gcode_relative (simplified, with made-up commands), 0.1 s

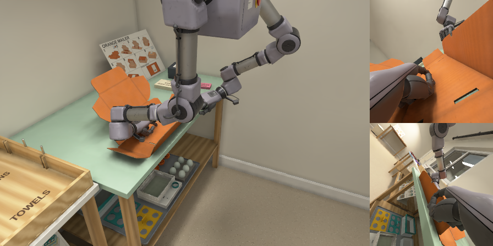R 149 -164 760, 46 29 -84, 33 82 47, 0, tips 33 78 94, 26 110 121, 5 40 64, -11 37 59, -27 36 54. L 313 49 723, 2 -43 -90, -5 90 -43, 0, tips 33 -79 92, 26 -110 122, 5 -40 64, -11 -38 59, -27 -36 54. Base. Camera -287 881 1430, 37 -76 -53, -90 -44 -1

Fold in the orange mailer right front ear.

T1 G91 G1 X2.1 Y-9.6 Z0.1 A-1.2 B0.1 C4.0 S0.0
T2 M100 (index) 0.0 1.0 -1.0
